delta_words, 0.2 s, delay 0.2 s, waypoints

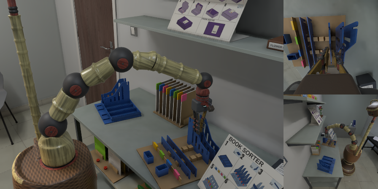R 295 751 1116, 0 100 0, 92 0 38, 15. Base. Camera 917, 0 44 90, 100 1 0

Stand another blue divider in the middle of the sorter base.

R down 48 cw 1 close 15 B500500500
